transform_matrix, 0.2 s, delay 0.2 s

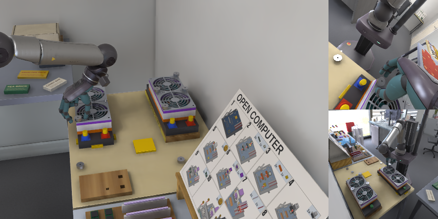R 449 120 99, 1 0 -100, -100 9 -1, 36, tips 15 21 125, 24 72 125, 6 73 125, -10 41 66, -22 40 59. Base. Camera 245 -1001 848, 36 76 -54, 91 -41 2
matrix: -0.086 -0.996 0.009 0.449 -0.996 0.086 0.004 0.120 -0.005 -0.009 -1.000 0.099; gripper: 0.036; thumb: 0.015 0.021 0.125; index: 0.024 0.072 0.125; middle: 0.006 0.073 0.125; ring: -0.010 0.041 0.066; little: -0.022 0.040 0.059
base: 0.000 0.000 0.000

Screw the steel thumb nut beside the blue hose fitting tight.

matrix: 0.091 -0.996 0.010 0.450 -0.996 -0.091 0.000 0.121 0.001 -0.010 -1.000 0.098; gripper: 0.037; thumb: 0.015 0.022 0.125; index: 0.024 0.073 0.125; ring: -0.010 0.041 0.065; little: -0.021 0.040 0.059
